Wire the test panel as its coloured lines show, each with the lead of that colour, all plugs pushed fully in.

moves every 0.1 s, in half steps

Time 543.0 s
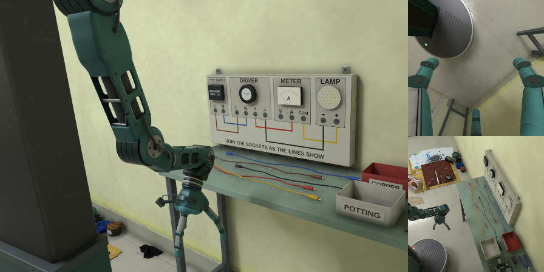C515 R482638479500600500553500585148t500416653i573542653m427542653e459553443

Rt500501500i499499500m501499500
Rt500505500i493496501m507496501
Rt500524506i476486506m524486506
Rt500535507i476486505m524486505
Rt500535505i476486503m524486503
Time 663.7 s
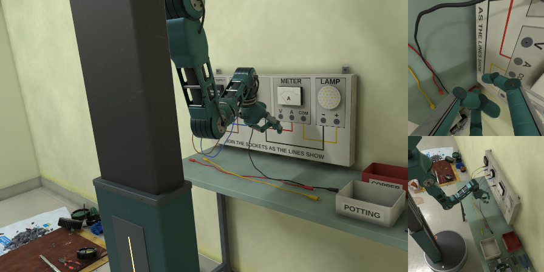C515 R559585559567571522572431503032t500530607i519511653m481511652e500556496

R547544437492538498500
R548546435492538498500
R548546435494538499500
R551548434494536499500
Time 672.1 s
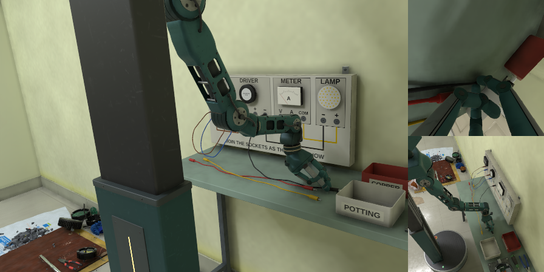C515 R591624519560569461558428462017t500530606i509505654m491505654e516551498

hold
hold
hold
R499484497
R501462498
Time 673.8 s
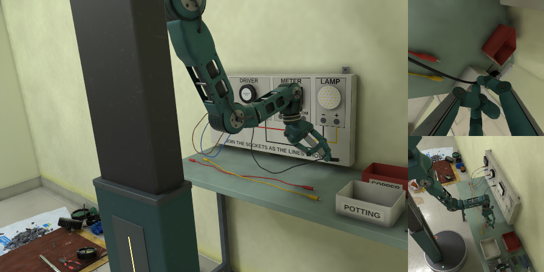C515 R591598518560570461559428462017t500529605i509505654m491505654e513553496

B499500500
B490500500
B477500500
B467500500
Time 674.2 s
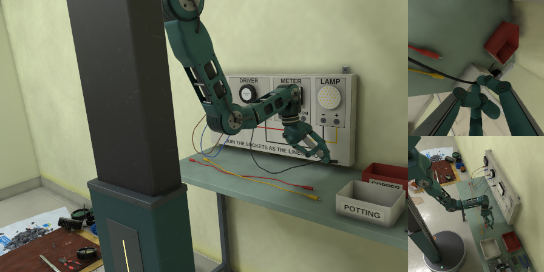C515 R588599515560570460559428463017t500529605i509505654m491505654e511553493

B468500499
B481500499
hold
hold
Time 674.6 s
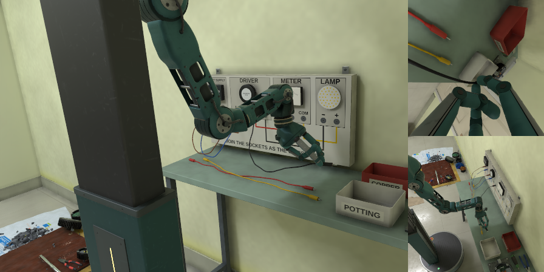C515 R582597507560570461558428462017t500529605i509505654m491505654e505553486

hold
hold
hold
hold
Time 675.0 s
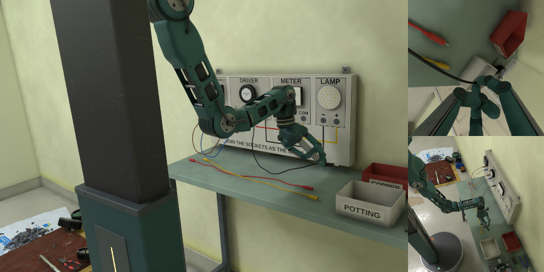C515 R583598509560570461559428462017t500529605i509505654m491505654e506553487

hold
hold
hold
hold
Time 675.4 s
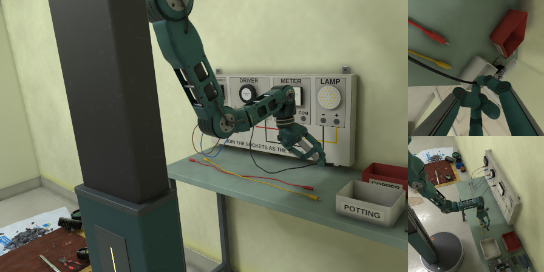C515 R584598509560570461559428462017t500529605i509505654m491505654e506553486

hold
hold
hold
hold
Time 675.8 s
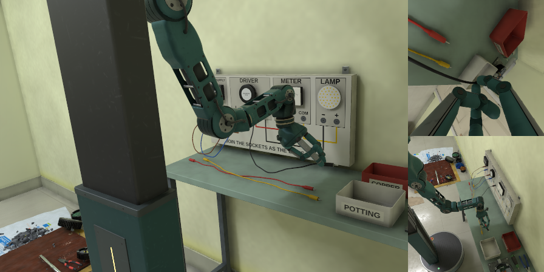C515 R583598508560570461558428462017t500529605i509505654m491505654e506553486

hold
hold
R500494509499490502500
R501488519496480503500
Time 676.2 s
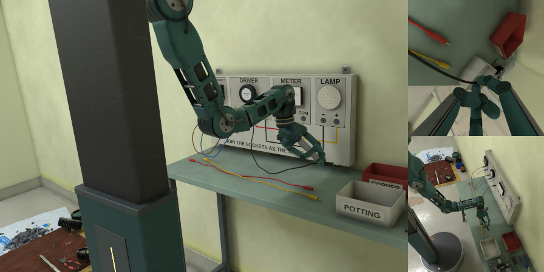C515 R583597510561570463561429465017t500529605i509505654m491505654e506553487

R502484529496470503500
R505482532495466504500
R505480535494462503500
R505480535494462503500
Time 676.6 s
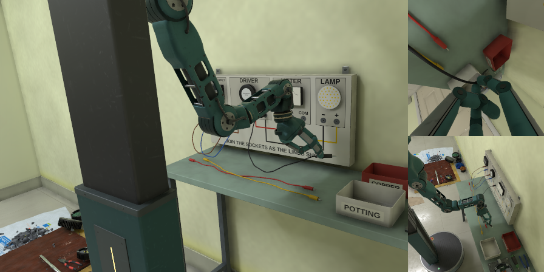C515 R585594517567570476569429484017t500529605i509505654m491505654e506552488

R504480534494462503500
R505480535492462502500
R505480535492462502500
R505480535492462502500
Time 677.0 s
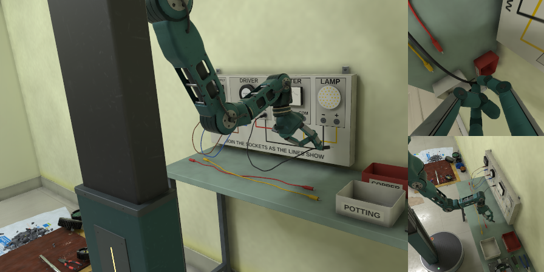C515 R586590525570571491571430507017t500529605i509505654m491505654e507551490

R507480536493462501500
R507480536494462499500
R507480536494462499500
R506480533494462499500
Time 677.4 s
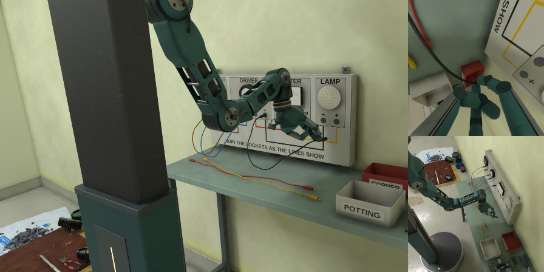C515 R587585533571570508566431530017t500529605i509505654m491505654e509550492

R505482535494462499500
R507480536493462496500
R509480537492462498500
R510480535491464500500
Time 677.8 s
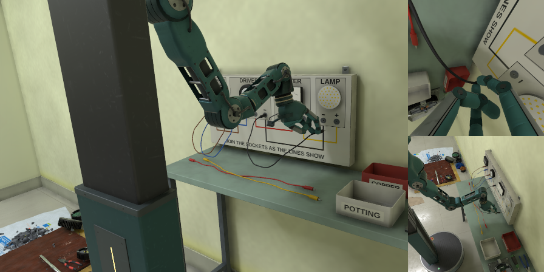C515 R588582540567570523554432550017t500529605i509505654m491505654e511549495

R508480534491464500500
R508480534494464499500
R507484529497470498500
R507488520497478496500
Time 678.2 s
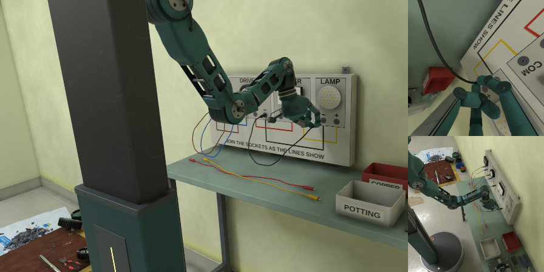C515 R590578547561571535540434564017t500529605i509505654m491505654e514546497

R503494511497486498500
hold
R499498502500500500500
R500500500
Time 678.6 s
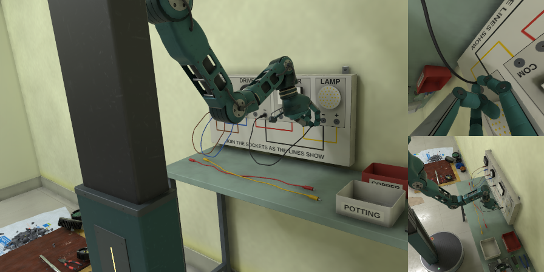C515 R590577548560571536537435566017t500529605i509505654m491505654e514546498

R502500501
R511498509
R520496518503500499500
R519498520
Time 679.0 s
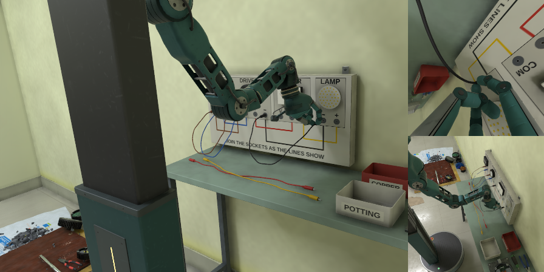C515 R593577551561570537537434565017t500529605i509505654m491505654e516544499

R513500514
R510498510
R507500508
R504500505
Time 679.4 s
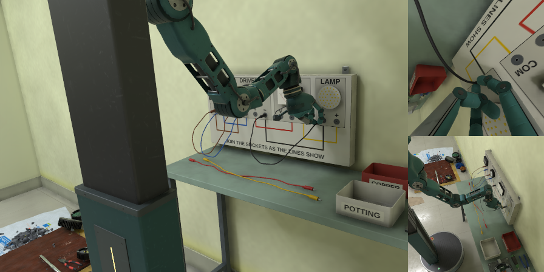C515 R595577553561570537537434565017t500529605i510505654m491505654e518543501

hold
hold
hold
R505498503503500504500
R507498504507500508500
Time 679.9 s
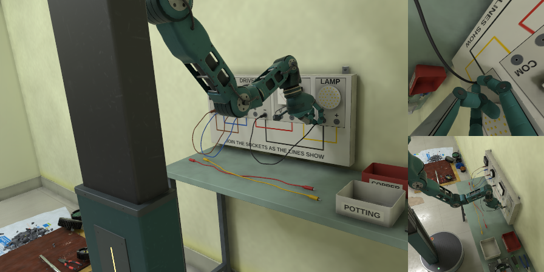C515 R595577553560571538537434565017t500529605i509505654m491505654e518542501

R507500504514500515500
R508500502522500522500
R509500500525500528500
R511500501527500529500
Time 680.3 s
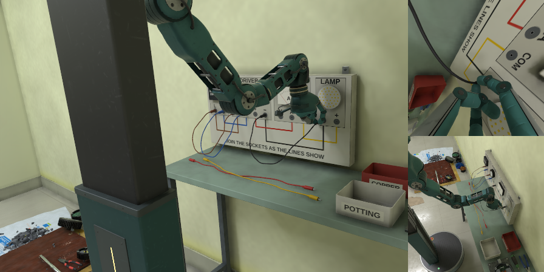C515 R595577553550573547547432556017t500529605i509505654m491505654e523540499

R510500503529500530500
R508502502527500529500
R506500501523500524500
R506500501516500516500
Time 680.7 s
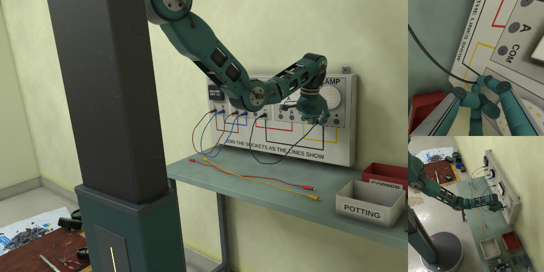C515 R596577553536572560561434544017t500529605i509505654m491505654e530537496

R505500503509500508500
hold
R503500504502500501500
hold
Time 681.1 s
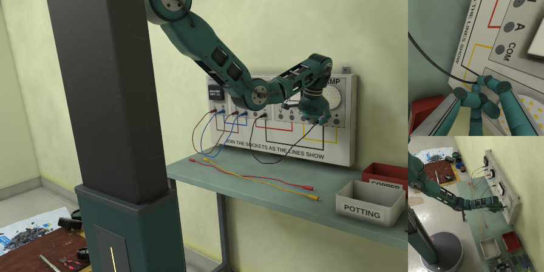C515 R596577553533571563563434541017t500529605i509505654m491505654e531537495

hold
Ri508505500m491505500
Ri510506499m490506499
Rt500501501
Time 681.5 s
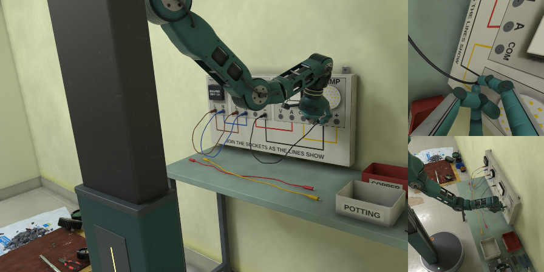C515 R596577553533570563563434541022t500529605i513507653m487508653e531537495

Ri509505500m490506500
Ri503502500m497502500
Ri500500499
Rm502499500
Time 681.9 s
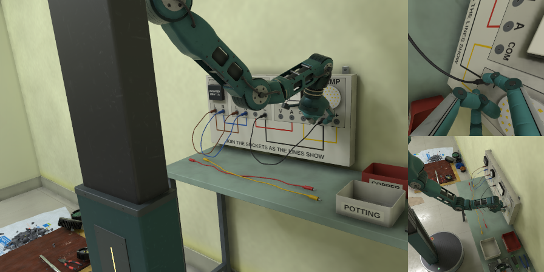C515 R596577553533571563563434541034t500530606i520512653m480512653e531537495

hold
hold
hold
R497508498
R495514497
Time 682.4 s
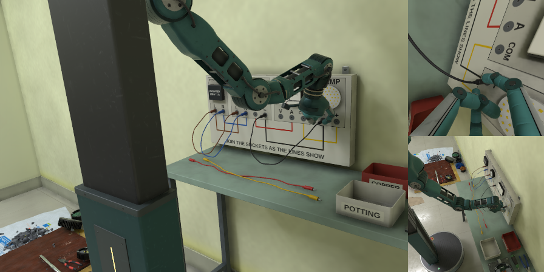C515 R596577553533571563563434541032t500530606i519511652m481511653e531537495

R495512497
hold
hold
hold
Ri489494500m512493499
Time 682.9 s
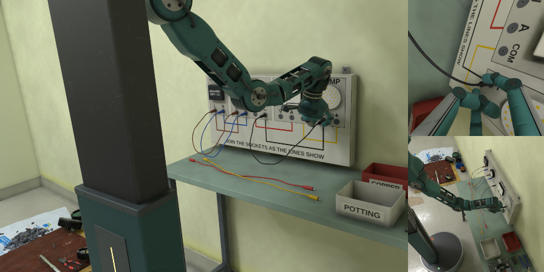C515 R596579553533571563563434541032t500530606i519511652m481511653e530538494

hold
Ri488493499m511493498
Ri493496498
Ri491495496m508496496
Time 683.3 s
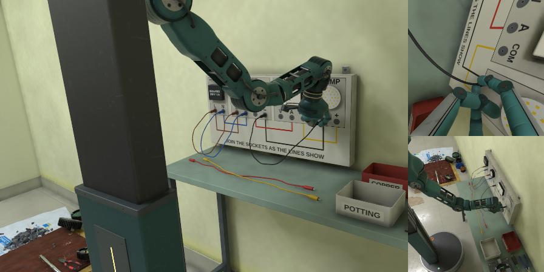C515 R596579553533571563563434541018t500530606i510506653m490506653e530538494

Ri488493493m511493494
Ri484491491m514492492
Rt500499499i482489489m517490490
Ri481489488m518490489
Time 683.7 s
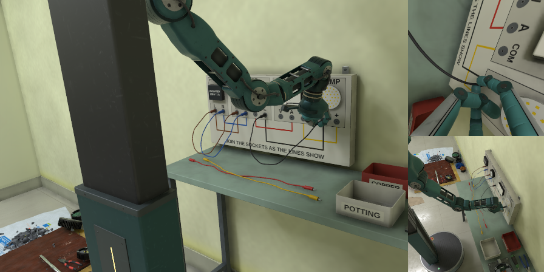C515 R596579553533570563563434541016t500529605i509505653m491505653e530538494

Ri480489486m519489488
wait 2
R500496500
R500492500
R503494504
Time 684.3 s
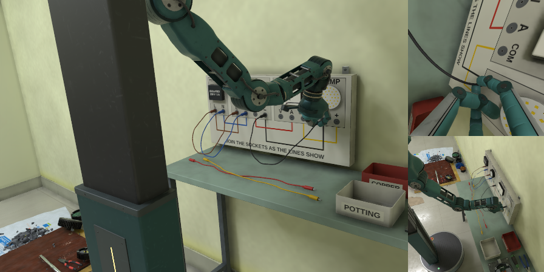C515 R596578553533571563563434541016t500529605i509505653m492505653e530538494

R507496508
R510498510
R513498514i496498498m504498498
R514500515i493496496m506496496
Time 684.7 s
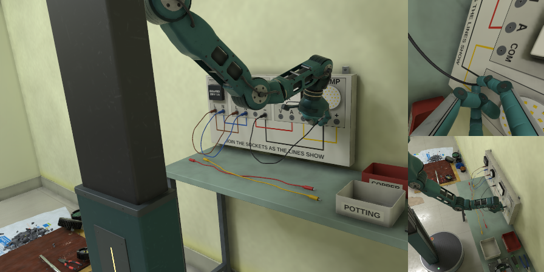C515 R596578554532571563564435541016t500529605i509505653m491505653e531536495

R517498519i490494494m509495494
R520498521i487493492m511493492
R521498523t500501501i485491491m514492491
Ri483490490m517490490
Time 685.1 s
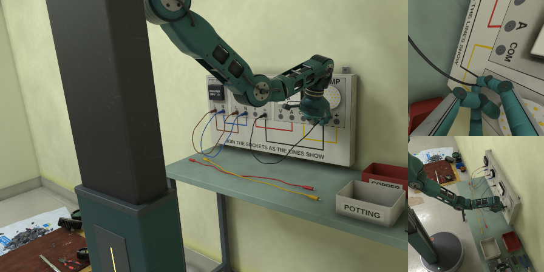C515 R597578555532572562564435542016t500529605i509505652m491505652e533535496

R516498516
R512498511
R508498507
R505498503
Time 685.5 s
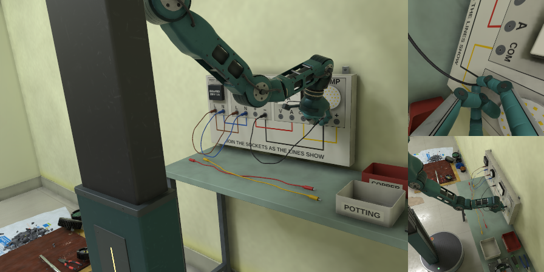C515 R597578555532571562564435541017t500530606i509505652m491505652e532535496

R502498501
R500498500
hold
Ri496498498m505497498
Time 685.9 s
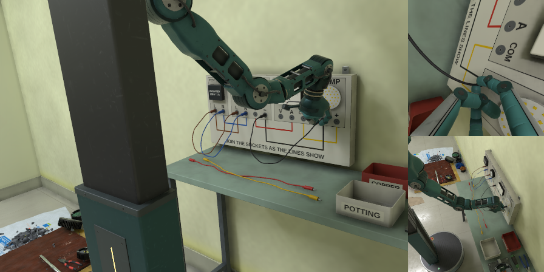C515 R597578554533571563563434541017t500530606i509505653m491505653e531536495

Ri493496496m507496496
Ri505503499m495503499
Ri510506499m490506499
hold
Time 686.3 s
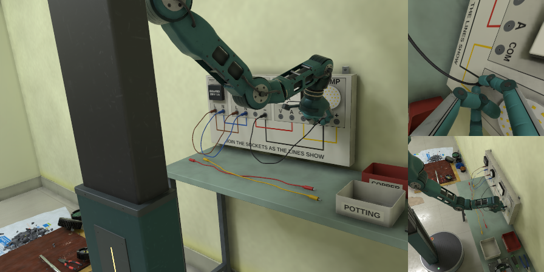C515 R597578555533570563563434541026t500530606i515508652m485508652e531536495

Ri510506500m490506500
Ri503502501m496502501
Rt500499499m500500501
Ri498499500
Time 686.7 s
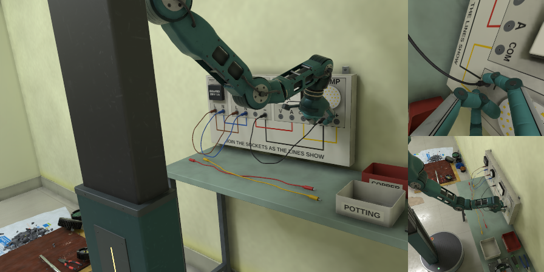C515 R597578555533570563563434541034t500529605i520511653m480512653e531536495

Rm502499500
hold
Rt500500501
hold
R500500500
hold
R497498496
R486488480502502497500
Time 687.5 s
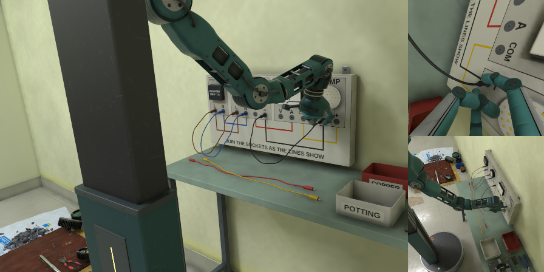C515 R597578554533571563563434541032t500529606i519511652m481511653e531536495

R471480461506504494500
R463480452509512489500
R465484453510522487500
R469494462504530489500
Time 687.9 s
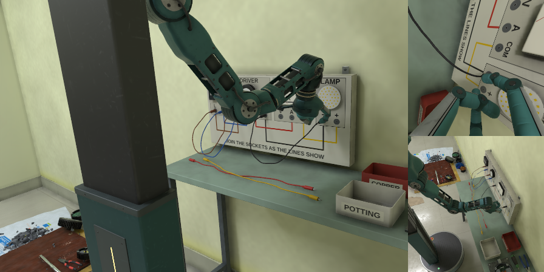C515 R591574546543565563561428532031t500529606i519511652m481511653e521546488

R475502470498536495500
R478508474496538500500
R481512473495538502500
R482516471492536502500
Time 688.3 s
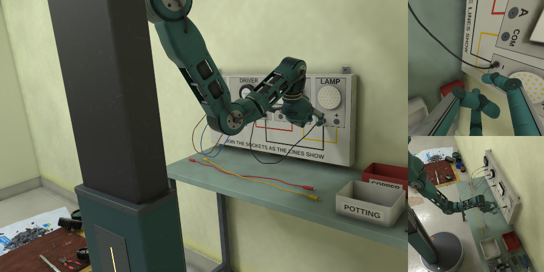C515 R586575539559565548566427517032t500529606i519511652m481511653e511551485

R482520471492536502500
R480524470491536504500
R482526471490538506500
R483528472491538504500
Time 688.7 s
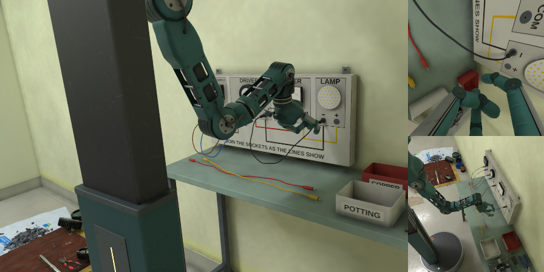C515 R583580532567569527571430503031t500529606i519511652m481511653e506553485

R483530472492536502500
R482532471493536501500
R482532471493538501500
R483534470493538501500
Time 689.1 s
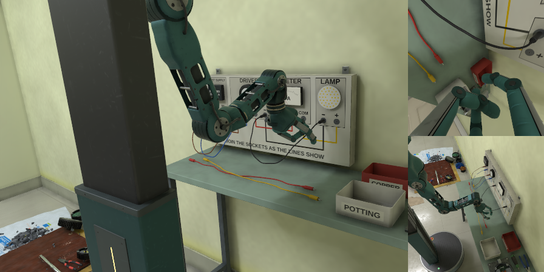C515 R579586526571571505571430488032t500529606i519511652m481511653e501554484

R484536471493538501500
R484536471493538501500
R484536471493536501500
R484536471493536501500
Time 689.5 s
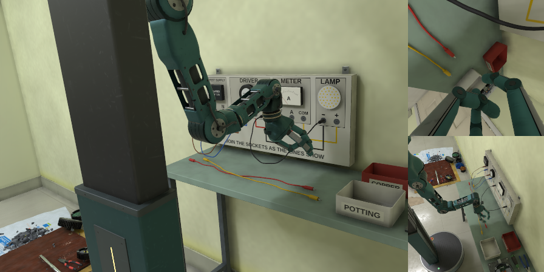C515 R576593519569571482566429473032t500529606i519511652m481511653e499555484

R484538471493538501500
R485538469495538502500
R489536471495536502500
R490530474495530502500
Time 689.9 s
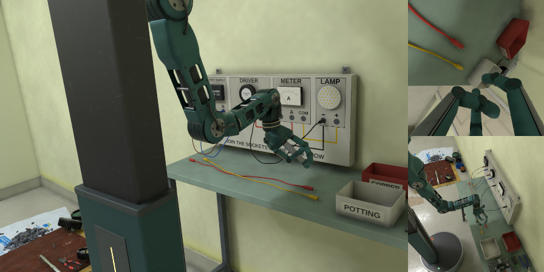C515 R573601512560570461557428460032t500529606i519511652m481511653e499555484

R492524482496524503500
R495514488499514502500
hold
hold
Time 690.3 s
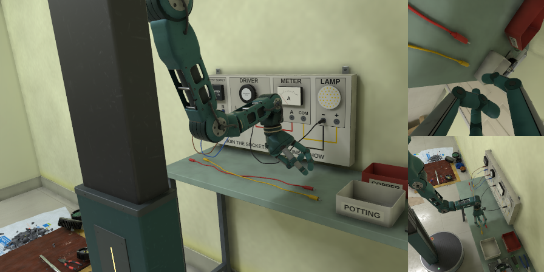C515 R572605509555569453553428455032t500529606i519511652m481511653e499555485

hold
R501526498
R504552497
R504566497
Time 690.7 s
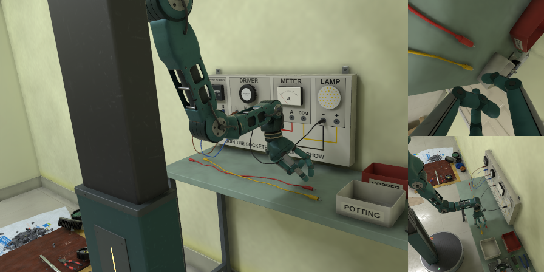C515 R572611509555569453553428455031t500529606i519511652m481511653e500555485

R505562498500498500500
R504554497
R501544498
R500536500
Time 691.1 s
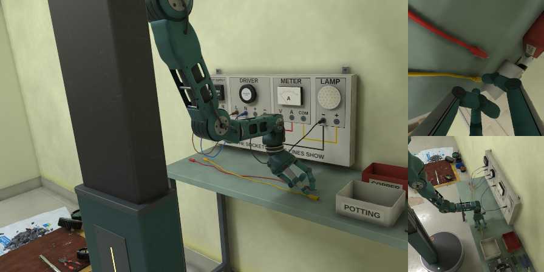C515 R573622508555569454553428456032t500529606i519511652m481511653e501554486

R500528500
R500516500
hold
hold
hold
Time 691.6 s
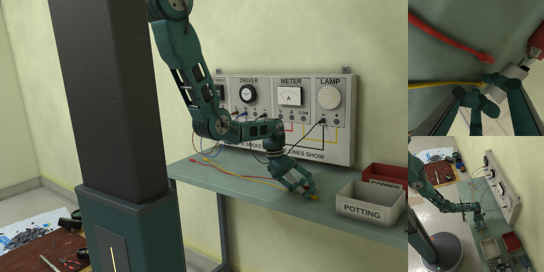C515 R573625508555569454553428456032t500529606i519511652m481511653e502554486

Ri491495501m508495500
Ri489494500m512493499
Ri488493498m512493498
Ri491495497
